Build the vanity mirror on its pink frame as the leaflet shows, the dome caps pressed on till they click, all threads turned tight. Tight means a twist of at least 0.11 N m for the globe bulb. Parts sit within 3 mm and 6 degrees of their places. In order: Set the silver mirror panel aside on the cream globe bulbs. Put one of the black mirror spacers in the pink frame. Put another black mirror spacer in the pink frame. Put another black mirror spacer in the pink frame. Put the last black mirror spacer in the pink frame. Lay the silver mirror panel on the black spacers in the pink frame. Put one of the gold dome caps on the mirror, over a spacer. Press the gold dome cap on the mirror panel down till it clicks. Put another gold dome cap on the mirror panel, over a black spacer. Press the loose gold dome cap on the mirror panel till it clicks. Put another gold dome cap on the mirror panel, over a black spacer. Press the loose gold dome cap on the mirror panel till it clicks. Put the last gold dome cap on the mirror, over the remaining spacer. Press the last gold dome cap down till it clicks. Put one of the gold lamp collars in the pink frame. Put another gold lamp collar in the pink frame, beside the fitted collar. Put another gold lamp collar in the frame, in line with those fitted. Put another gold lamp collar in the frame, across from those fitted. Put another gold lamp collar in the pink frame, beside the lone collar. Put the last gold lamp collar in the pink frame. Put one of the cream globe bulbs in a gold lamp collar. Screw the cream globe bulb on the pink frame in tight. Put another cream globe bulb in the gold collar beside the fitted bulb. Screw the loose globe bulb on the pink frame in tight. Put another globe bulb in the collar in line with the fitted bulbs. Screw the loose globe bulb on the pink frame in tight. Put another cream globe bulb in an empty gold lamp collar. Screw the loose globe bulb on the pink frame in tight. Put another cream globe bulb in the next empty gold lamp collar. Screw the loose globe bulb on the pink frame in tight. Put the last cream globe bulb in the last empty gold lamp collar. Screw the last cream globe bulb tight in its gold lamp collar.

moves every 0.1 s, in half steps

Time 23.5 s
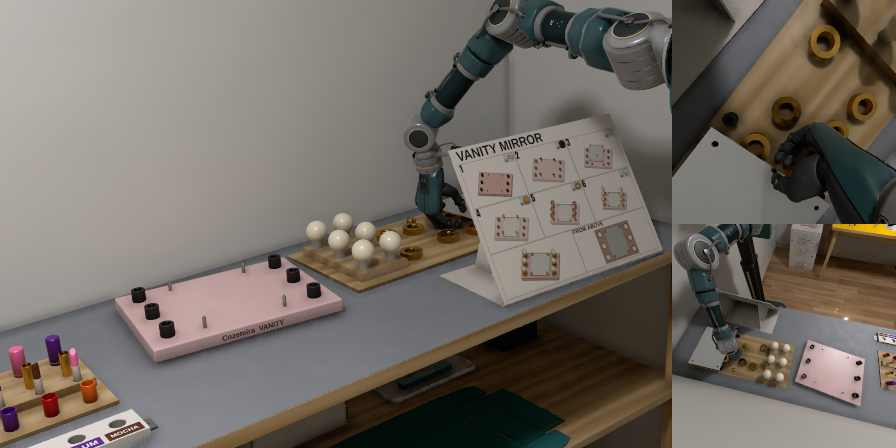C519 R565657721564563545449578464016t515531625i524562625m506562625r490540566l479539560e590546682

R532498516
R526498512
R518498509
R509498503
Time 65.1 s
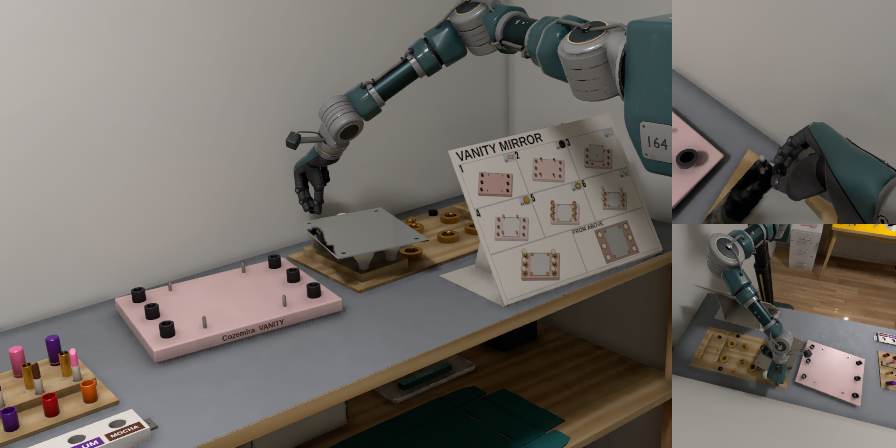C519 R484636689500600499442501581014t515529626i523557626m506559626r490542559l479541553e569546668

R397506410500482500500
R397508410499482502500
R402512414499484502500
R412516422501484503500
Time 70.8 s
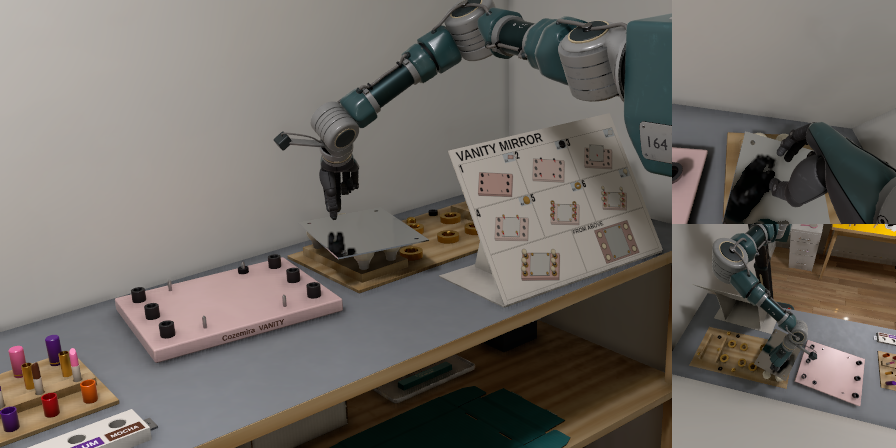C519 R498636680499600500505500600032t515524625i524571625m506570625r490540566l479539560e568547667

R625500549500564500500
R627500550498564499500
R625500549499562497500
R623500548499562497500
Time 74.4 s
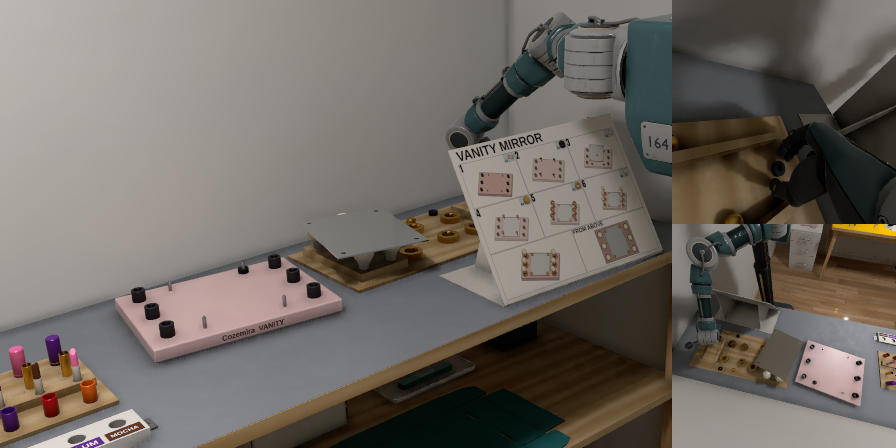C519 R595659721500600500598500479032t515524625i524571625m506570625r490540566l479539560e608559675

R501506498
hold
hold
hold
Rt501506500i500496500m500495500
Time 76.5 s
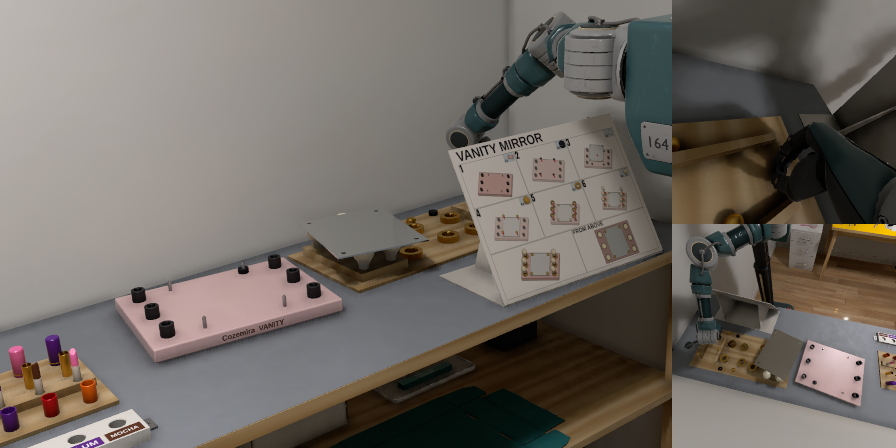C519 R595658721500600501598500479013t515531625i524558625m506561626r490540563l479540557e609559675

R490436492500496500500t500507498i499496499m500495498l500500498
R470426484500488500500i500497499r500500497l500500498
R440426471500474500500t499507498l500500498
R410436460500462500500t499509498m500495498r500501498
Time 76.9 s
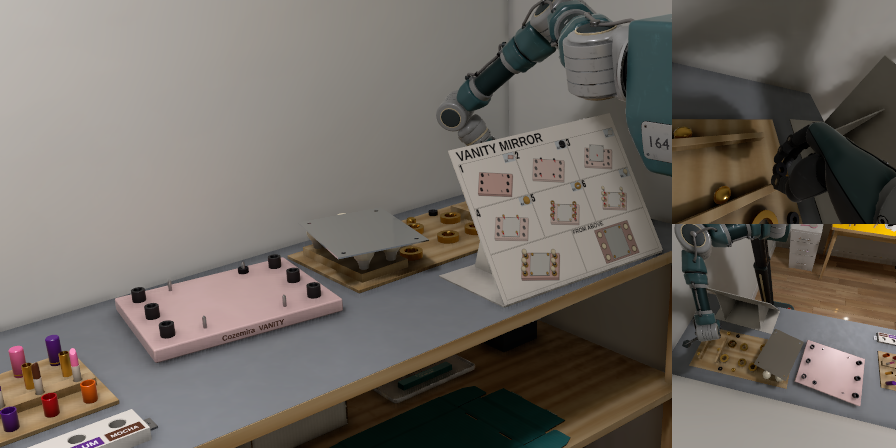C519 R589646719500600501599500488014t515530625i524558625m506561626r490540560l479540554e610547674

R391450450500454500500i499497499l500501498
R383462443500450500500t500510497i499496499m500494497r500501498e451476499
R382472438500446500500t500509497i499497499e449486498
R385478435500446500500t500508498i500498499m500495498r499501499e443494498
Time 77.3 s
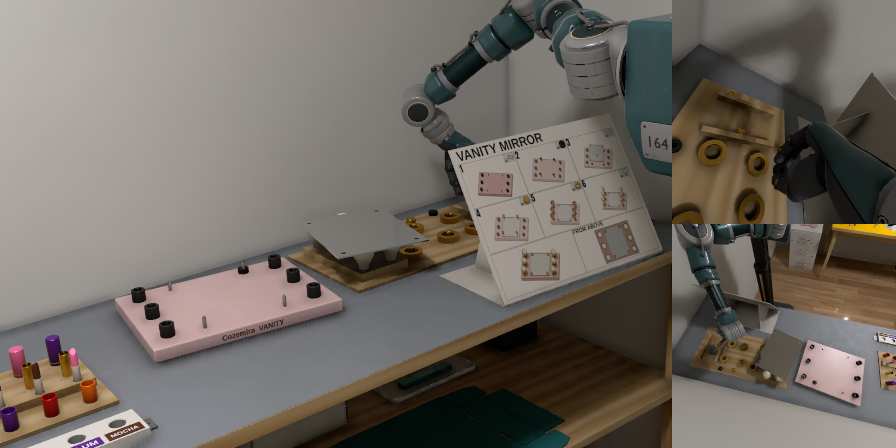C519 R563637707500600500596500527013t514530625i524557625m506560625r490541558l479541552e601540674

R385484431500446500500e439500496
R386488429500446500500e438508496
R387490425500444500500e438510494
R388494422500444500500i499498500l500500501e437512491
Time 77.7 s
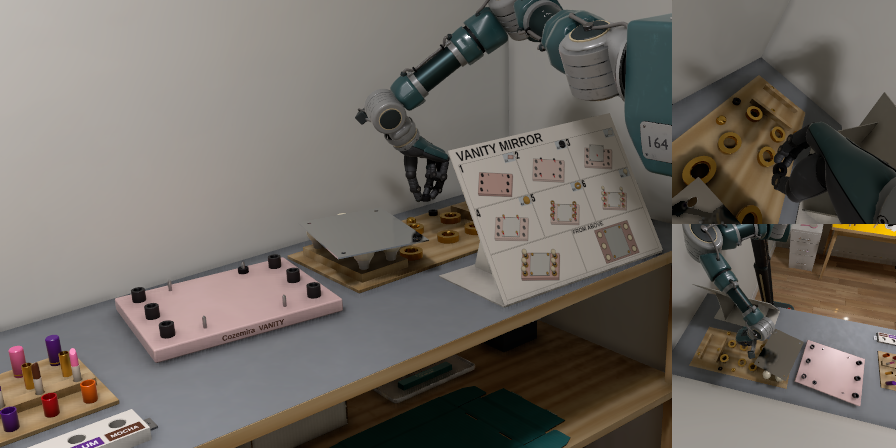C519 R543635694500600500582500558014t514530625i524557625m506561626r490542558l479541552e590540673

R392496417500444500500r500500501e431518489
R396498414500446500500e432522487
R398498412499444502500e435520484
R402500409499444502500e436524482
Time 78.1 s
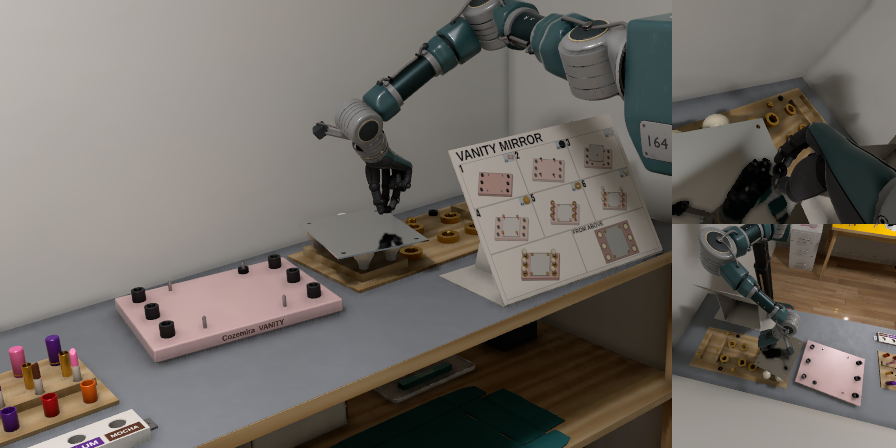C519 R519635675500600500549500587014t514530625i523558625m506561626r490541559l478541553e577543670

R405500406500444500500e434526477
R406500403502446501500e435528475
R411504400502444501500
R412502398499444502500t500507498
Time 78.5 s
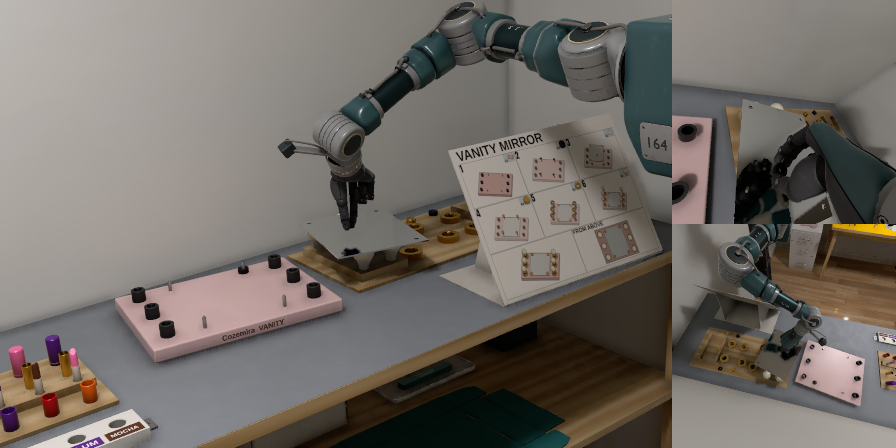C519 R500635656500600501512499599014t514530625i523558625m506561626r490541559l478541553e564549665

R417506396499446502500t500508498m500494497
R420508395499446502500t500507498
R423510392499446502500
R427514393500448500500
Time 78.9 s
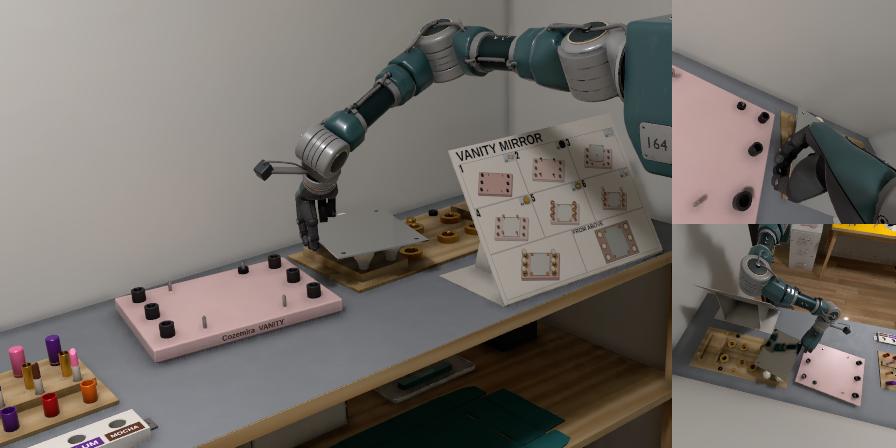C519 R483637634500600500474500596014t514530625i523557625m507560625r490541559l478541553e551555658

R434518396500450500500t500509498r500501499
R447524409499458502500t500510498i500497499l501500499
R459530427499466502500t500511498m499494498r500501498
R474534450499476502500l500501498e473514470
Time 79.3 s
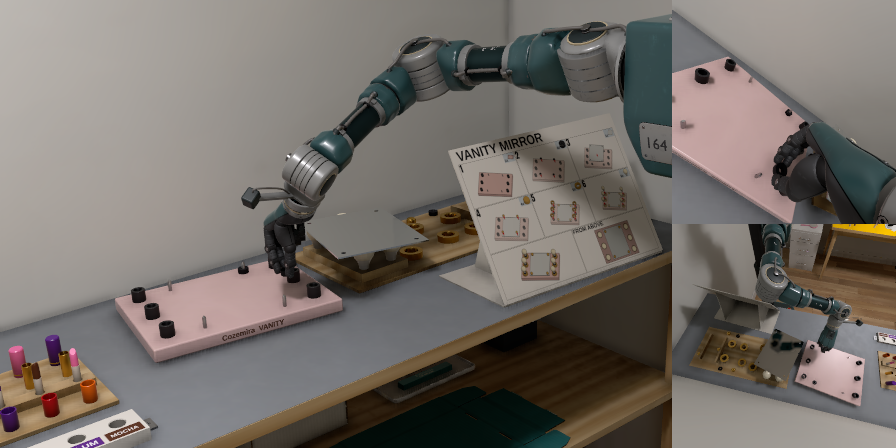C519 R473642618500600500450500587013t514530625i524557625m507560625r490542558l479541553e542561649

R488536476
R498526493t500510497m500493497r500501499
R504514501t500507498i499499500m500494498
R504502500r500500501l501499501
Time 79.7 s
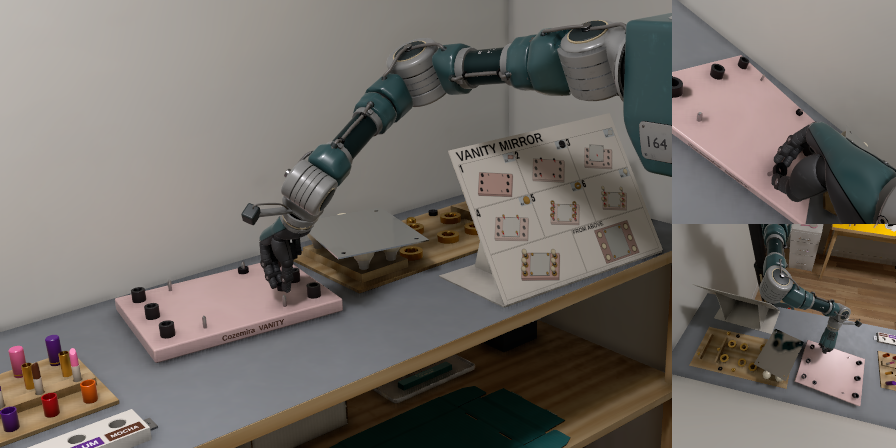C519 R471648615500600500445500584013t514531625i524557625m506561625r490543556l478542551e539562646

hold
Ri500498499
hold
hold
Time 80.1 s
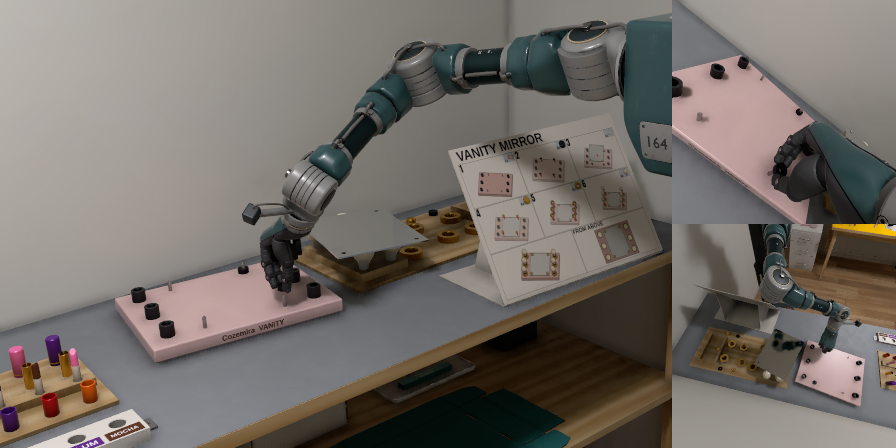C519 R471648615500600500446500584014t514530625i524558625m506560626r490543558l479541552e539563646

R504498501
R506498502
hold
hold
hold
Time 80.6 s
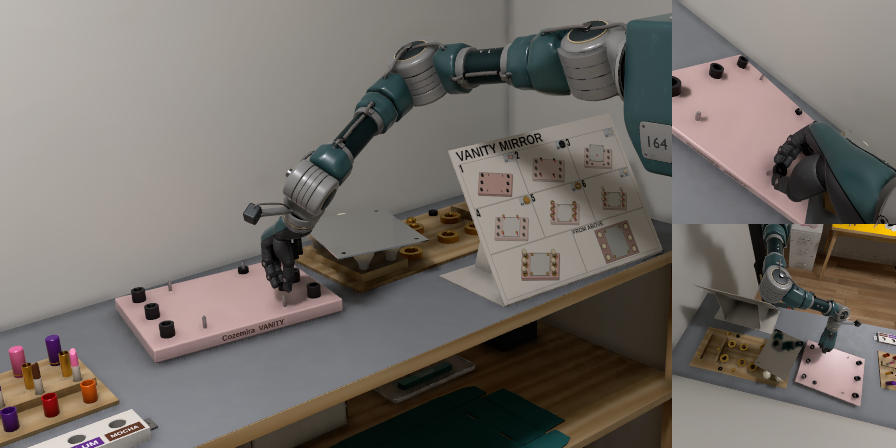C519 R472648615500600500446500584014t514530625i524558625m506560626r490543558l479541552e540562647

R500512500
R500526500
R500534500
R500532500
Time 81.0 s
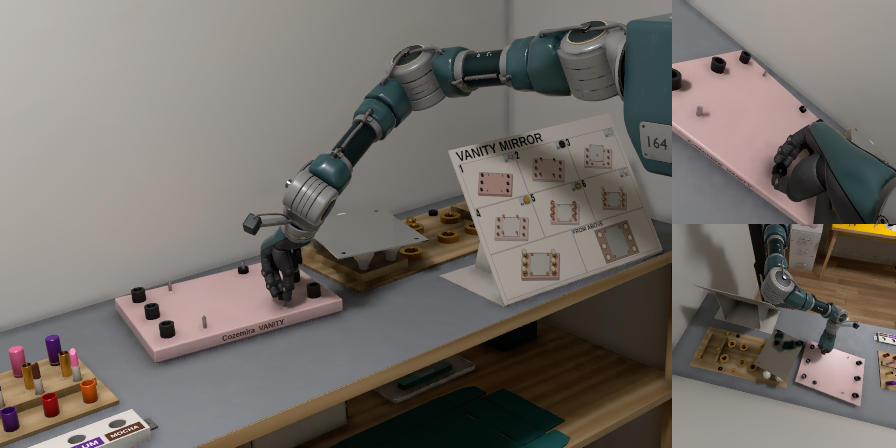C519 R471652615500600499446500584014t514530625i524558625m506560626r490543558l479541552e539564645

R504524501
R504516500
hold
hold
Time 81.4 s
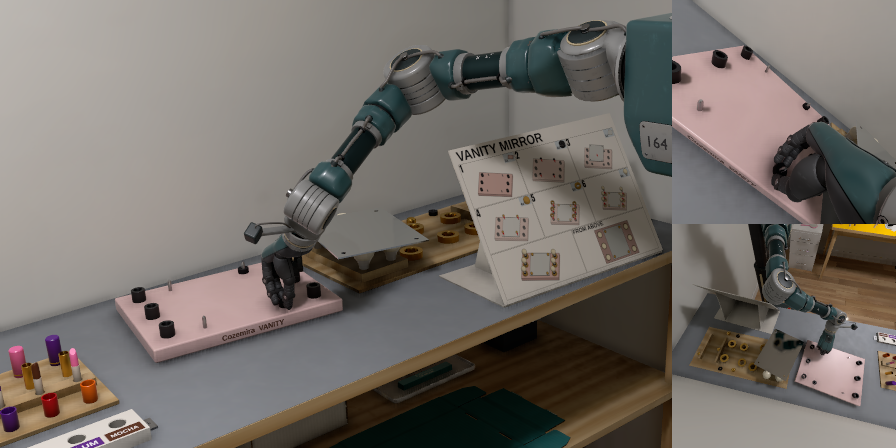C519 R471656615500600499446500584014t514530625i524557625m506560626r490543558l479541552e538565644

R502500501
hold
Rt500509498
Rt500504499i500499500m500497499
Rt500499500i500499500m500499500
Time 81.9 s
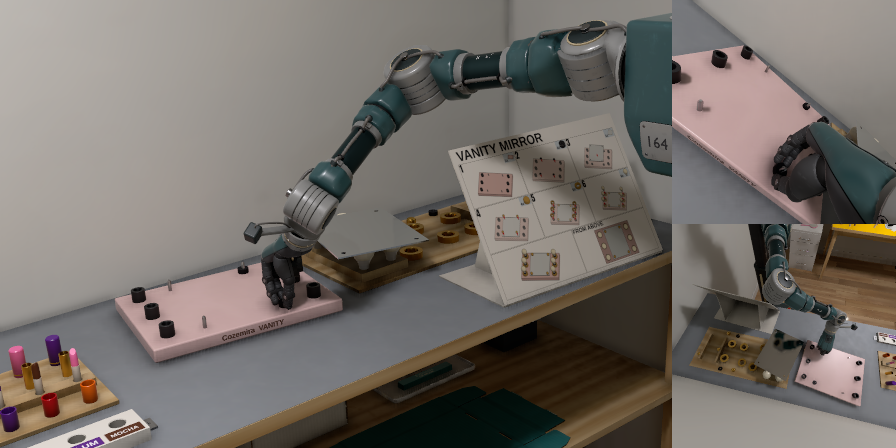C519 R471656615500600499446501584014t514530625i524558625m506560626r490543558l479541552e538565644

Ri500501500m500501500
Rt500498500i500502500m500502500
Rt500498500i500503500m500503500
Rt500497500i500504500m500503500
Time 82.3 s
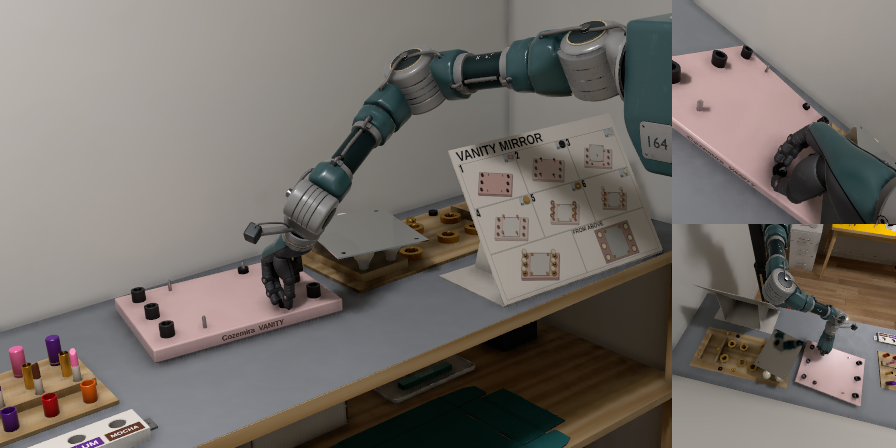C519 R471656615500600499446501584018t514528625i524560625m506563626r490543558l479541552e538565644

Rt500491500i500510500m500508500r500498503l500499502
Rt501491500i500510500l500499504
Rt501491499r500499503l500499503
Rr500500502
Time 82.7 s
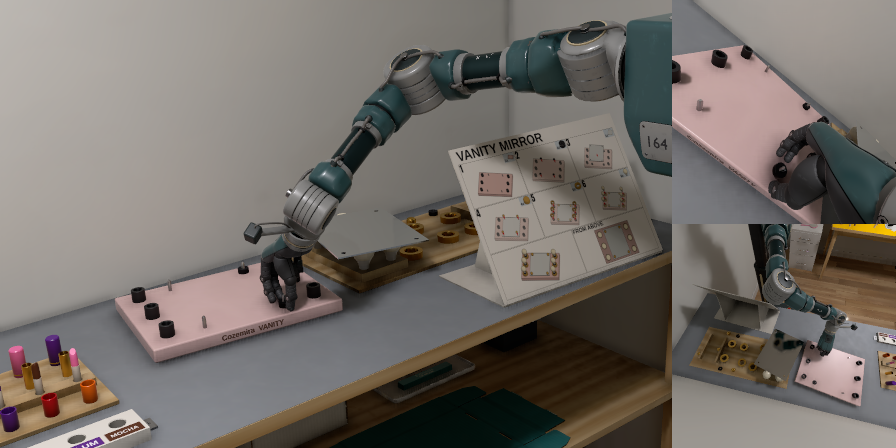C519 R471656615500600499446501584035t515519624i524570625m506569625r490541561l478540555e538565644

Rt500498500m500502500r500500502l500500502
Rt500504500r500500502
Rr500500502
Rt500504500r500500502l501500502
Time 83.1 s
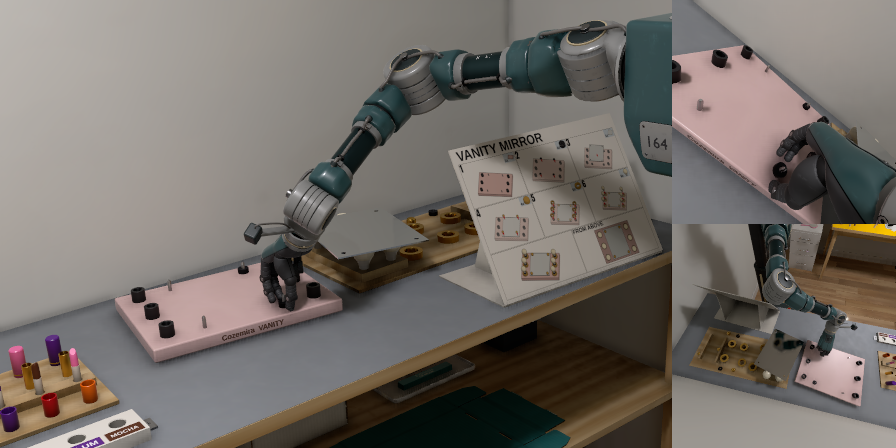C519 R471656615500600500446500584034t515522624i524570625m506570625r490541563l478540557e538565644

R503490499t500503500i500498500m500499500r500499503l501499502
R503476499t500507499i499496499m500496499r500499500l501500500
R506458502t500501500i499500500m500500499r500500502l500500501
R510440508i500502500m500501500r500500501l500500501
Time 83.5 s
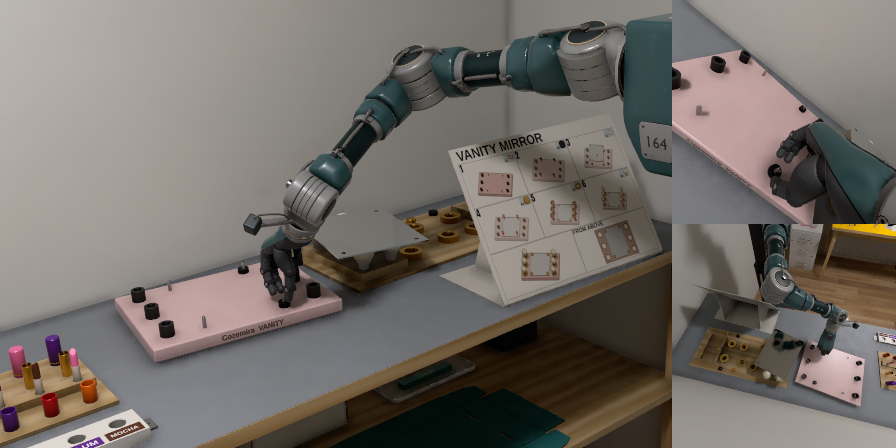C519 R471651616500600500446500584028t515526624i523569625m506569625r490540565l479539559e539564645

R520434531500502500500
R539442562500504500500
R556456590500506500500
R567466605500508500500
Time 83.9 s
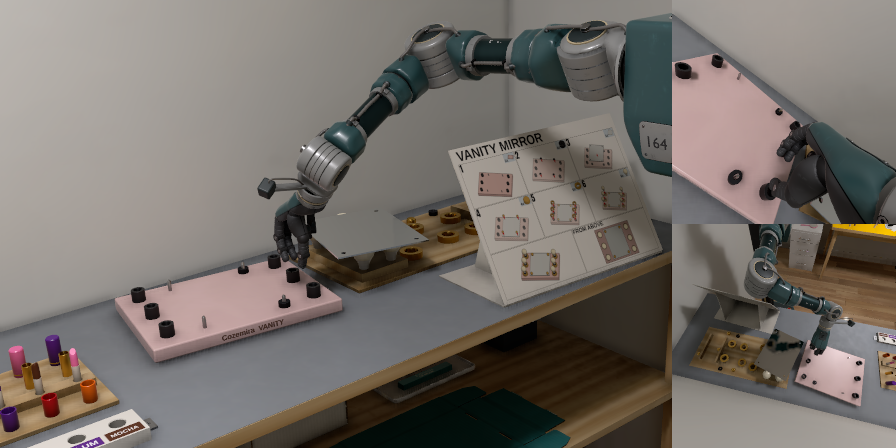C519 R479640629500600500448500586031t515524624i524571625m506570625r490540566l479539560e548557655

R574476611500510500500e581454558
R575484612500510500500e585456551
R574488611500508500500e584458543
R573490613500508500500e585458536
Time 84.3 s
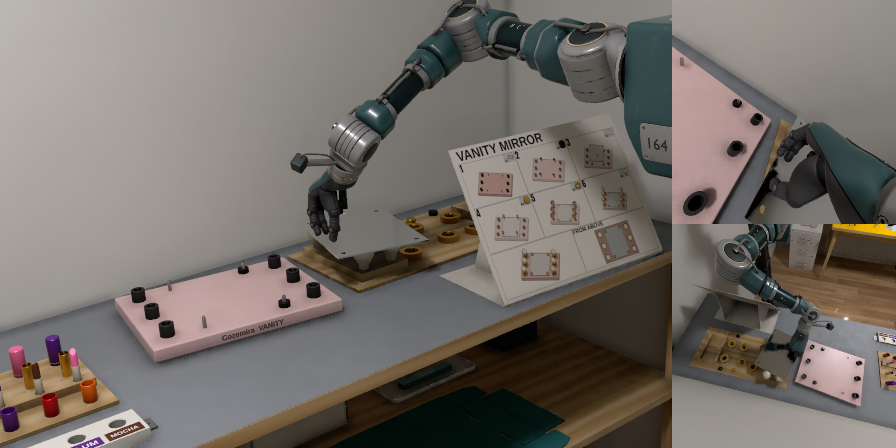C519 R494637652500600500454500589031t515524624i524571625m506570625r490540566l479539560e566547666

R572492615500508500500e581460528
R572494615500510500500e577464523
R574496616501510498500
R573496613500510500500
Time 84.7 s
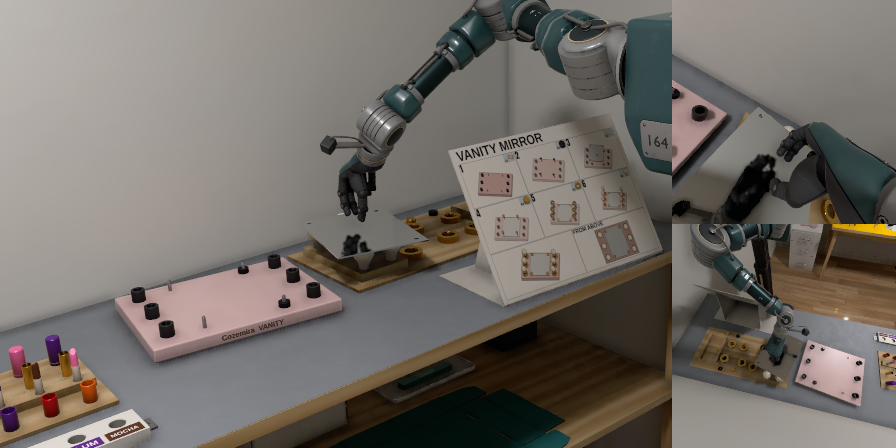C519 R506636673500600499459501591031t515524624i524571625m506570625r490540566l479539560e582539671

R573498613500508500500
R573500613502508501500
R573502613502508501500
R571502612500510500500e538492501
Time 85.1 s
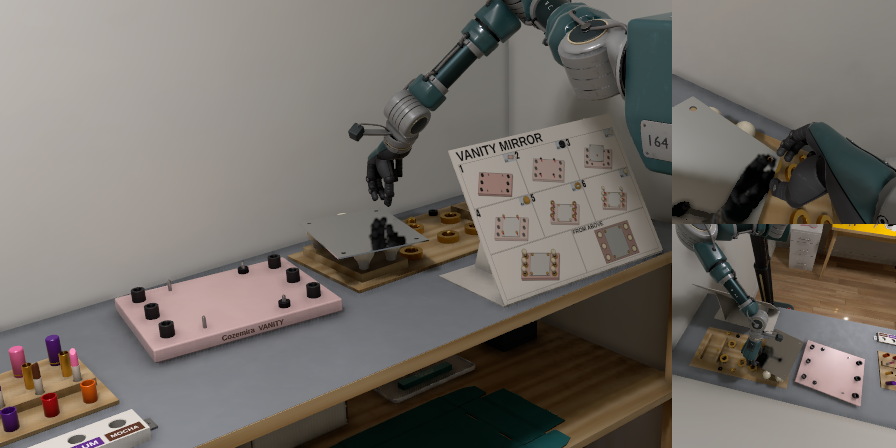C519 R521636696500600499464500593031t515524624i524571625m506570625r490540566l479539560e594533672

R571504612501510498500e532498501
R571506612500510500500
R571510612500508500500
R572514610502508501500
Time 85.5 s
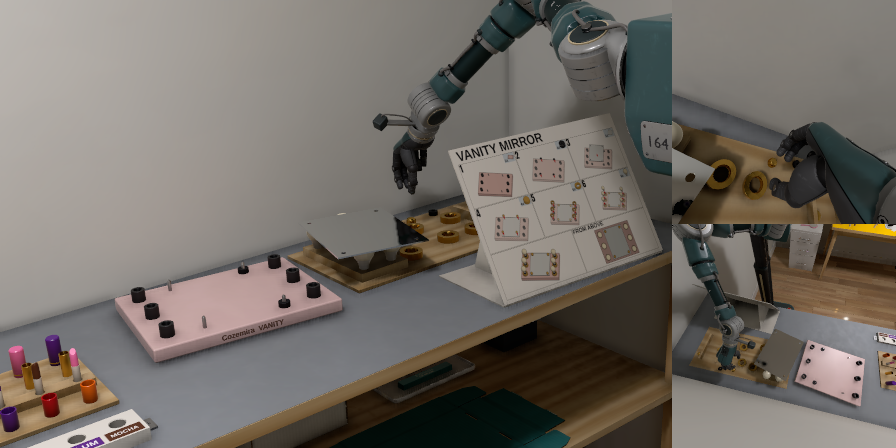C519 R537638722500600498471501596031t515524624i524571625m506570625r490540566l479539560e600533672

R567520605503508499500
R563526599503508499500
R552534584500508500500
R539542562500506500500
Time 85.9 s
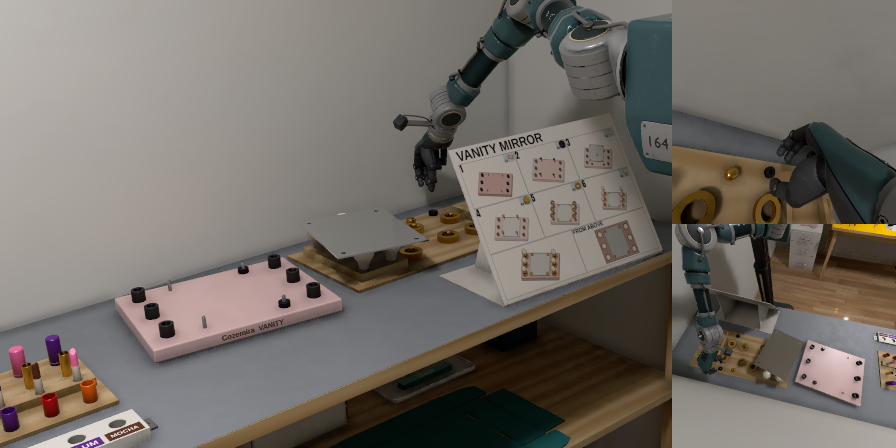C519 R548644740500600499476501597031t515524624i524571625m506570625r490540566l479539560e598538673

R523544536e490564509
R510542512503502499500e504560506
R504530500e507548505
R502514494
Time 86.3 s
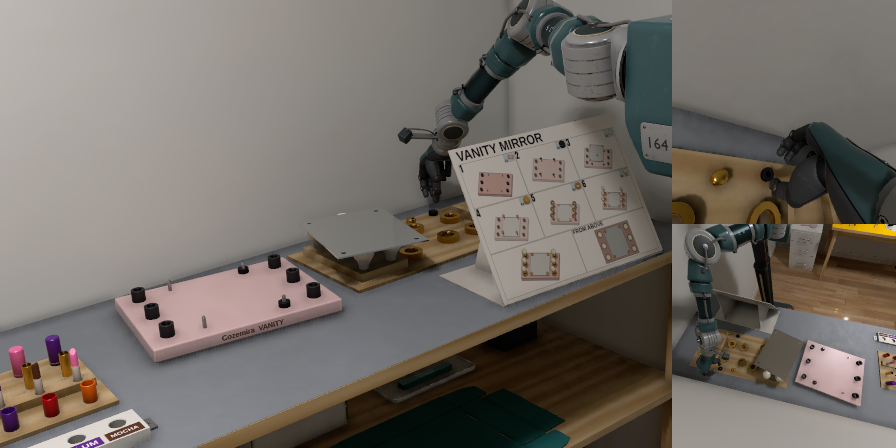C519 R551652746500600499478501597031t515524624i524571625m506570625r490540566l479539560e599548675

hold
hold
hold
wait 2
R500498494
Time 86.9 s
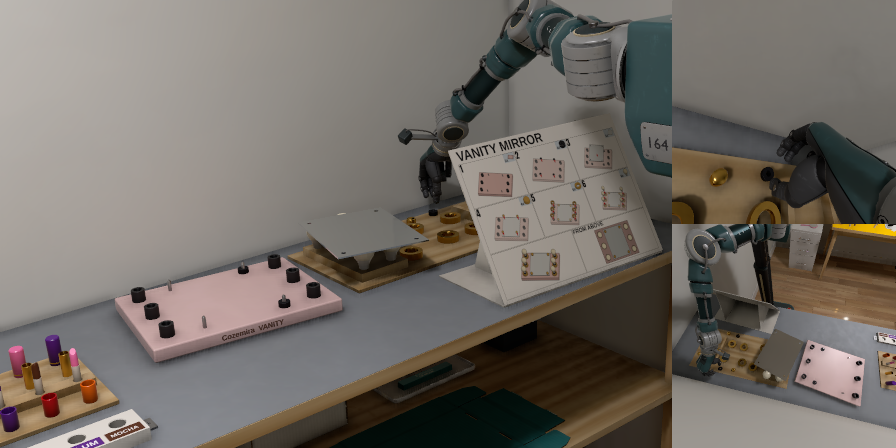C519 R551652746500600499478501598031t515524624i524571625m506570625r490540566l479539560e599549675

R499498491
R499498491
hold
hold
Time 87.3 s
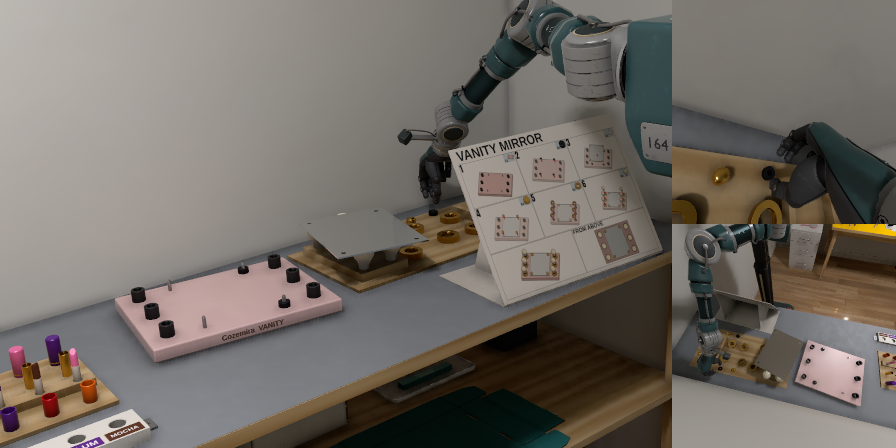C519 R551652745500600499478501598031t515524624i524571625m506570625r490540566l479539560e599548675

R500512494e503528503
R498526493e512544502
R498536493e513558500
R500536494e511558500
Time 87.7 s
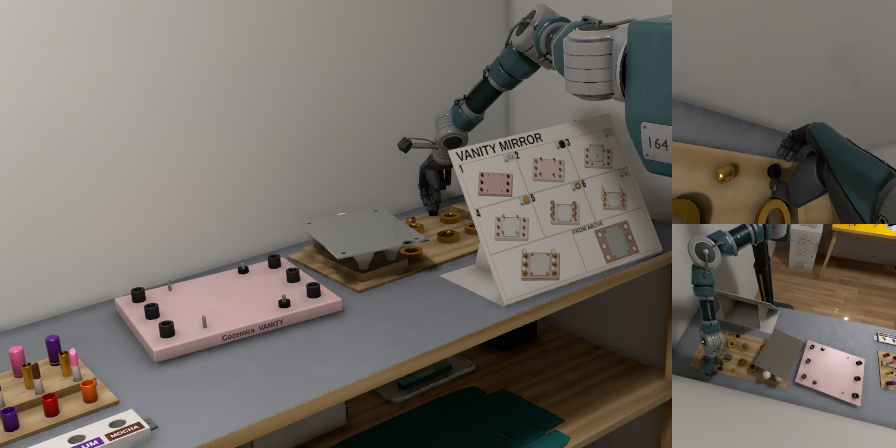C519 R551658745500600499478501597031t515524624i524571625m506570625r490540566l479539560e601555675

R501526496e507548498
R501516496e506532496
Re501522498
Rt500499500
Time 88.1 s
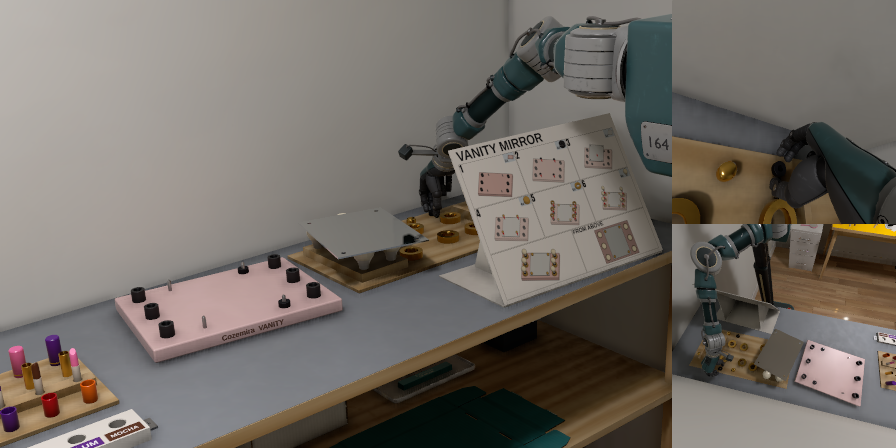C519 R551661745500600500478500597031t515524624i524571625m506570625r490540566l479539560e603561675

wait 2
Rt500501500i500498500m500498500
Rt500503500i500496500m500495500
Ri500496500
Rt500504500i500495500m500495500
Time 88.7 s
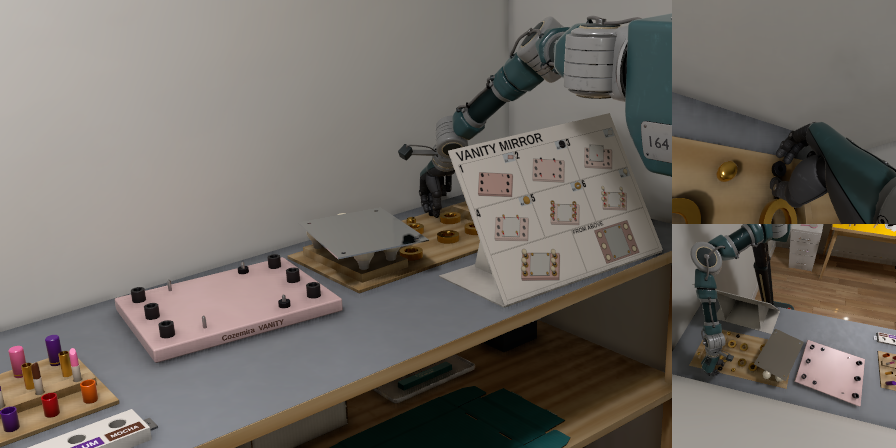C519 R551661745500600499478501597027t515525624i524568625m506566625r490540566l479539560e603561675

R500500496i500501500m500495500
Rt500504500
Rt500504500i500501500m500495500
Rm500495500
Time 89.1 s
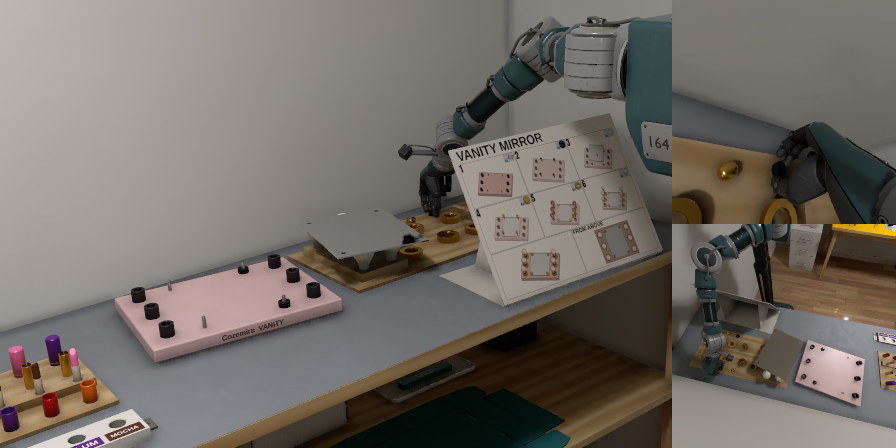C519 R551661745500600499478501597022t515528624i524568625m506561625r490540566l479539560e603561675

Rt500505500m500495500
Rt501503499i500498499m500499499
Rt501508498i499496499m500498498r500500498l500500498
Rt501509497i499496499r500500497l501500497
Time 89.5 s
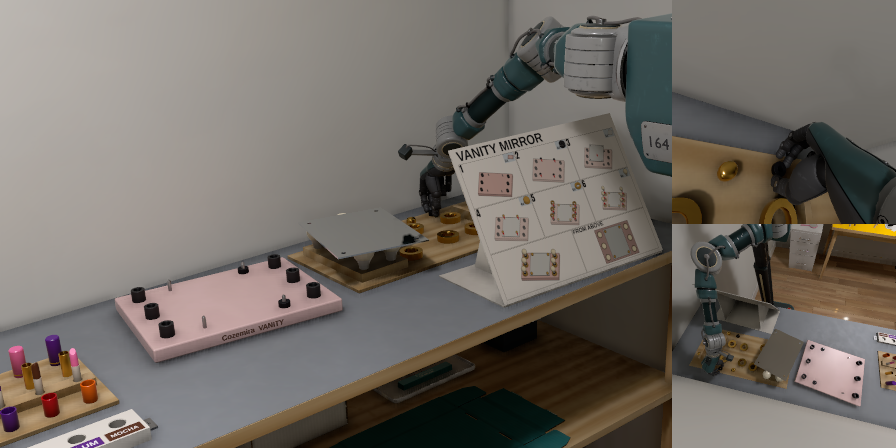C519 R551661745500600499478501597019t515528624i524566625m506560625r490540566l479539559e603561675

R500498496m500497499
R501486496t500504499r500500497l501501497e509504499
R501470496t500501500r500500497e520498499
R502450494l500500498
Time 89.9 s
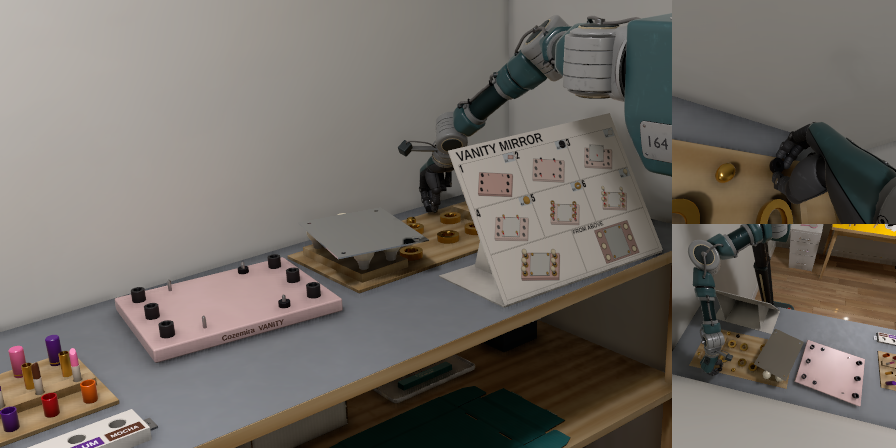C519 R551657745500600500478500597014t515533623i523565625m506558625r490540561l479540555e606560675

R500434494t500502500r500501497l500500498
R500422496
R500418496l500501499e507444498
R501424496i500498500r499501499e503446497
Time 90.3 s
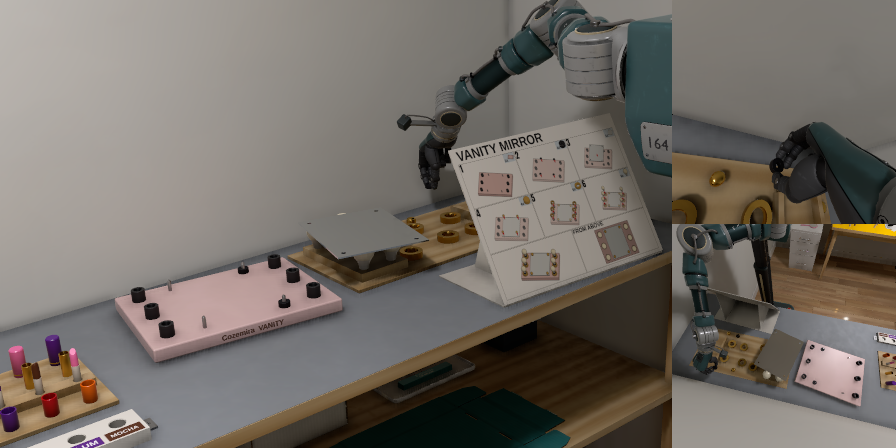C519 R551644745500600500478500597014t515532624i523565625m506558625r490541559l479540554e610550674

R500438496
R500464496t500503499m500498499
hold
hold
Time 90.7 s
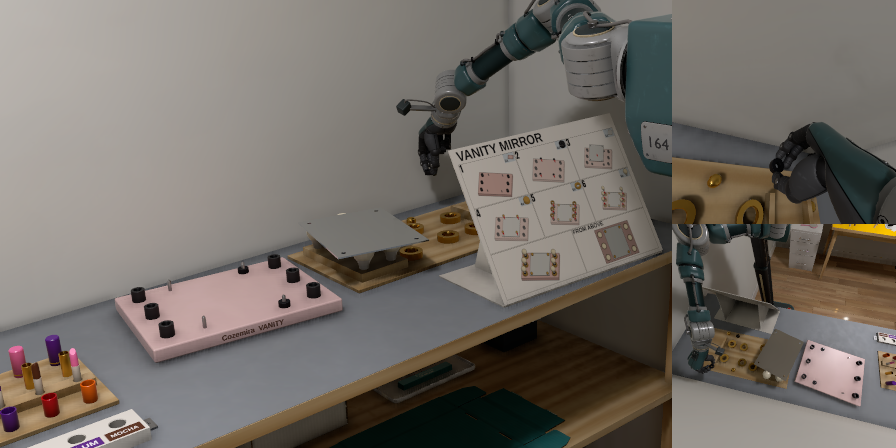C519 R551636745500600500478500597014t515532623i523564625m506558624r490541558l478541553e611543674

R499500497
hold
B503500500
B511502500
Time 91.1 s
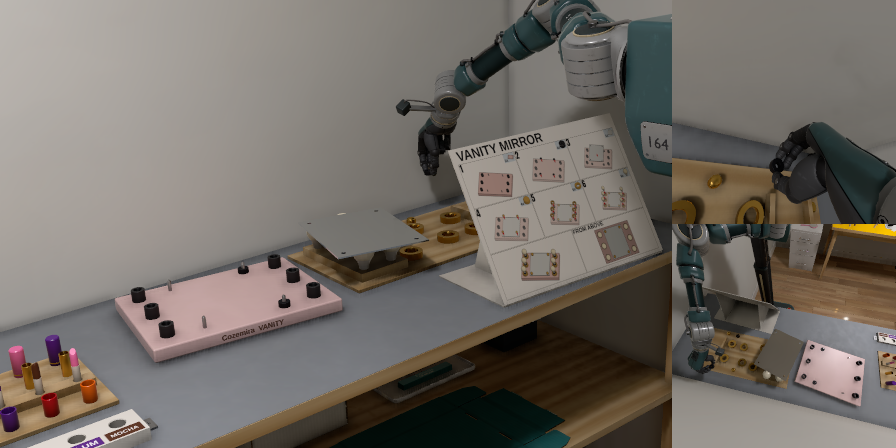C519 R550636745500600500478500597013t515533623i523565625m506558624r490541558l478541553e611544674

B524504500
B537506500
B549507499
B557509499
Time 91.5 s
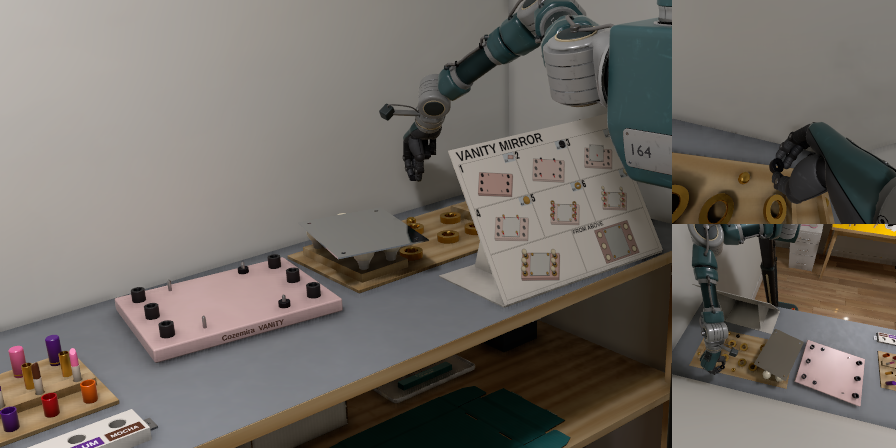C519 R541636736500600500478500597013t515533623i523565625m506558624r490541558l478541553e601543665

B563510499
B565510500
B564510499
B561510499
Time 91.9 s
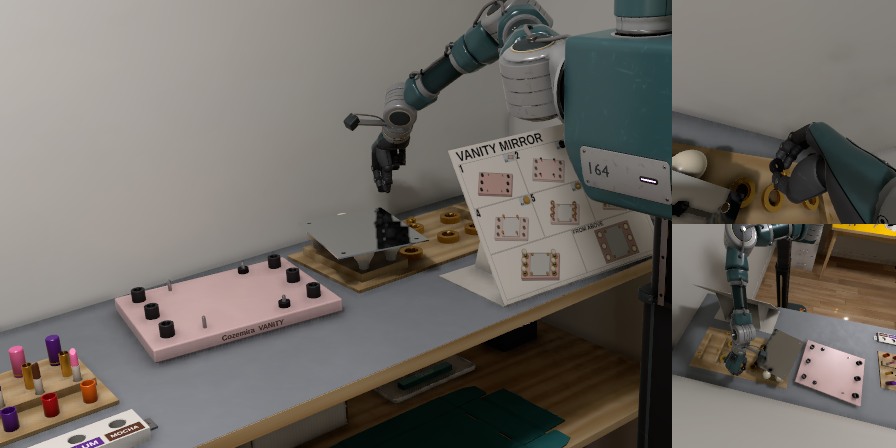C519 R523636717500600500478500598013t515533623i523565625m506558624r490541558l478541553e582543646

B555509499
B546507499
B535505499
B523504500
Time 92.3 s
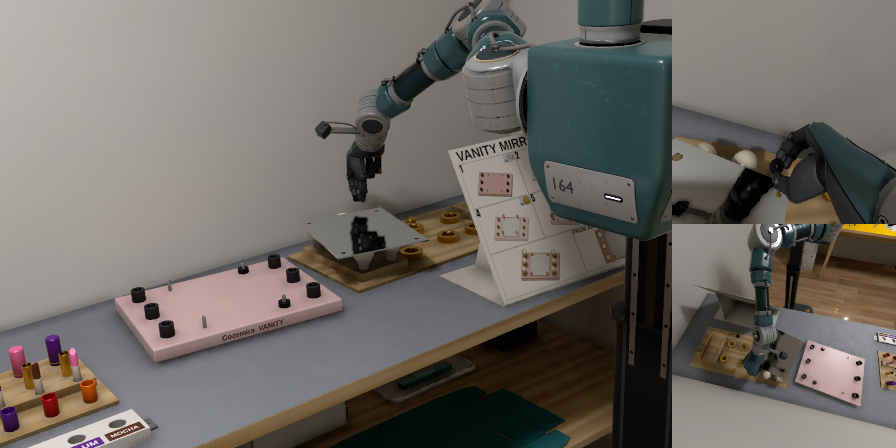C519 R508636703500600500478500598013t515533623i523565625m506558624r490541558l478541553e568544632

B511502500
hold
hold
hold
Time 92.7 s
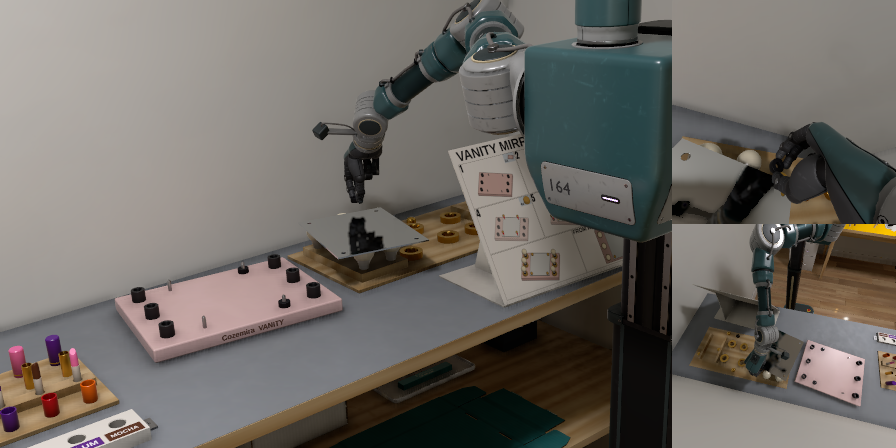C519 R507636702500600500478500598013t515533623i523565625m506558624r490541558l478541553e567544630

hold
hold
hold
hold
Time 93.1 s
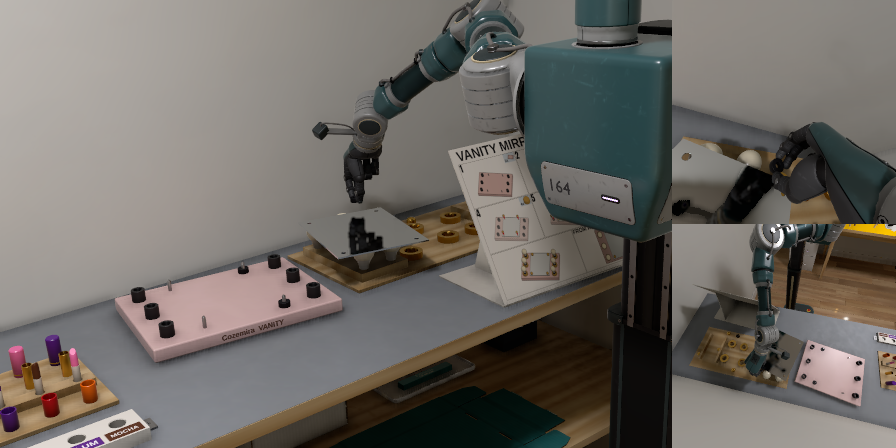C519 R507636702500600500478500598013t515533623i523565625m506558624r490541558l478541553e567544630

hold
R487498489500498500500
R472498479
R453498466500496500500
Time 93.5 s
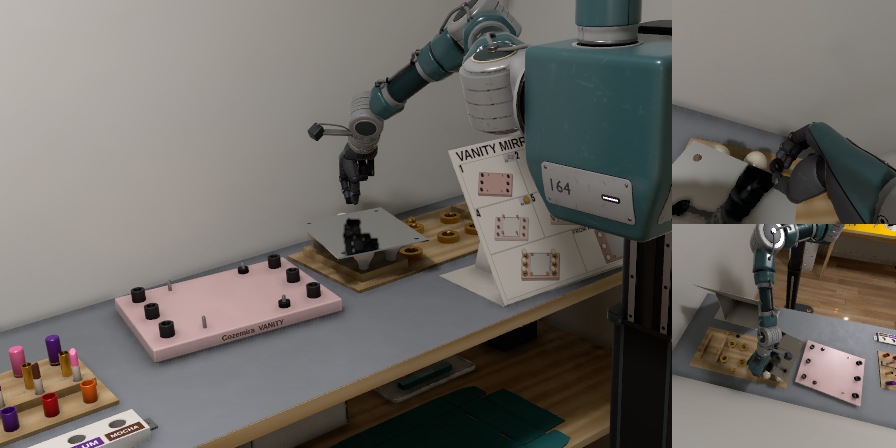C519 R504636700500600500477500597013t515533623i523565625m506558624r490541558l478541553e565543630

R439498456500494500500
R420498445500490500500
R408500438500490500500
R394500429500488500500
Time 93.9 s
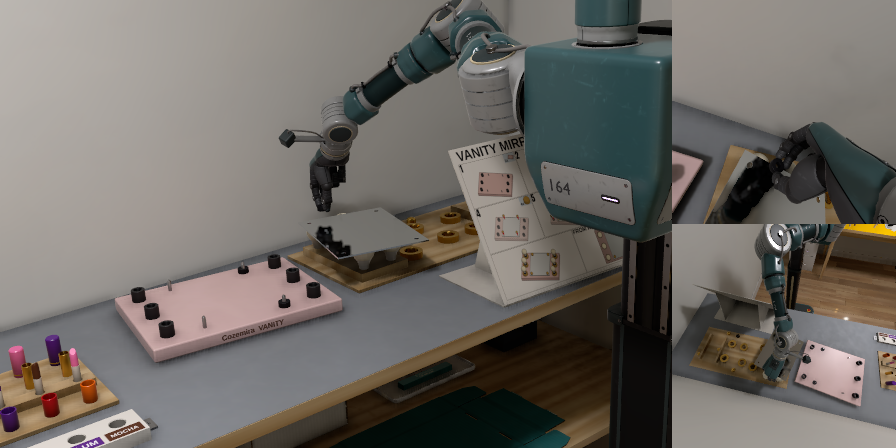C519 R487636689500600499471501596013t515533623i523565625m506558624r490541558l478541553e558543631

R389500425500488500500
R385498423500488500500
R387498424500488500500
R387498424502486501500e422526490
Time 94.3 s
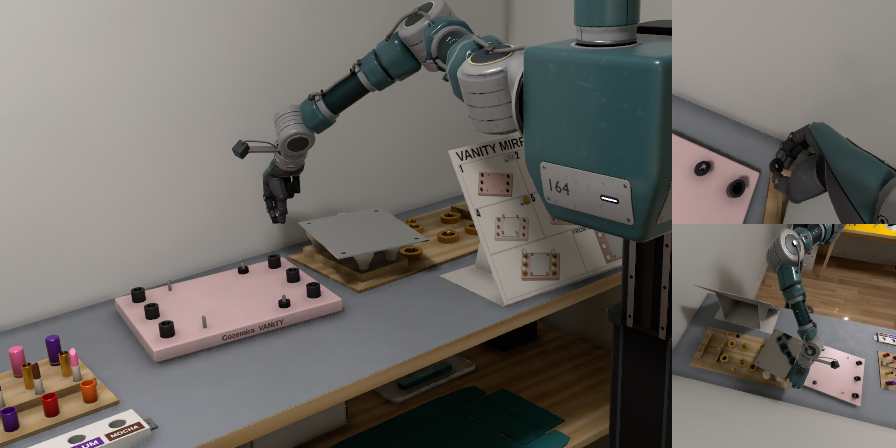C519 R464636674501600499463501593013t515533623i523564625m506558624r490541558l478541553e545544630

R387500424502486501500e420528485
R385500423499488502500e416528480
R387502424500488500500e408526472
R387504424500488500500e406528465
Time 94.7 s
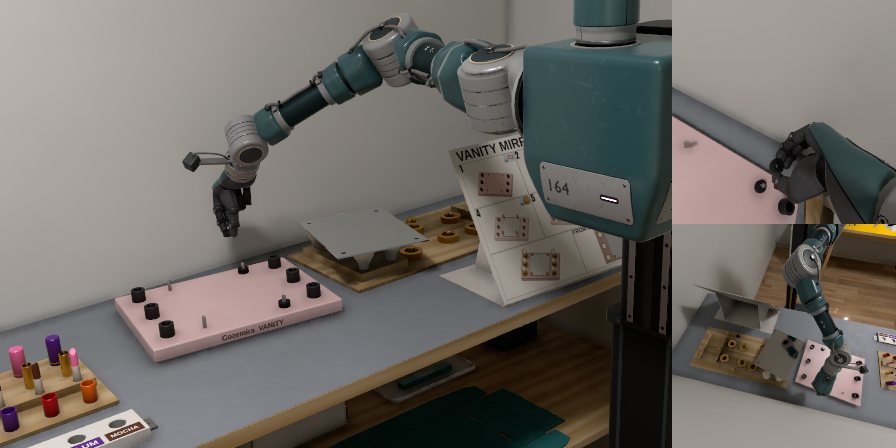C519 R441637659500600500454500589013t515533623i523564625m506558624r490541558l478541553e529549626

R389508425500488500500e402532459
R394512429499488502500
R404518437502488501500
R423526448502490501500
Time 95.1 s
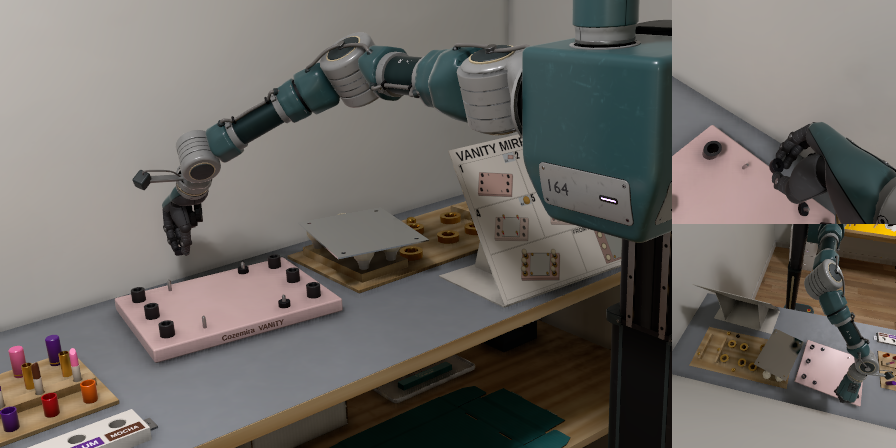C519 R420640646501600500447500585013t515533623i523564625m506558624r490541558l478541553e511555617

R442532460
R472536477
R491532490499498502500
R504518500
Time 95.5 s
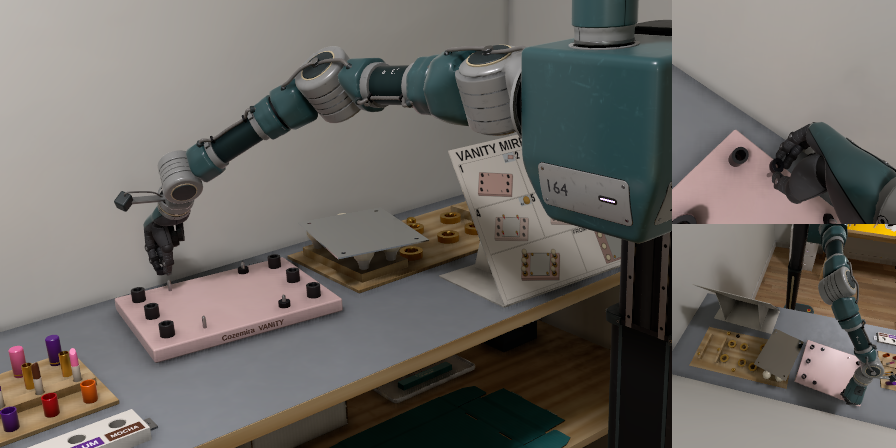C519 R413648642500600500445500584013t515533623i523564625m506558624r490541558l478541553e501559610

hold
R505498498
hold
hold
